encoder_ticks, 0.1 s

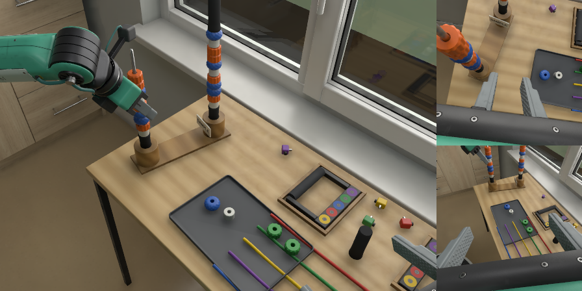R joints 30 58 5 137 -78 72 -13, 435 -220 393, 43 79 -44, 90 -40 16, 110. L joints 81 66 -72 125 -114 80 54, 571 294 250, 53 -5 -85, -9 -100 0, 34. Torso joints 459. Base. Camera 160 -249 817, 54 45 -71, 65 -76 1
2392,2706,2107,3609,1157,2873,1905,110,2966,2793,1224,3468,751,2959,2661,34,459,0,0,2048

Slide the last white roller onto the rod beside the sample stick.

2394,2707,2107,3609,1158,2873,1906,110,2927,2739,1205,3448,723,2909,2615,34,459,0,0,2048
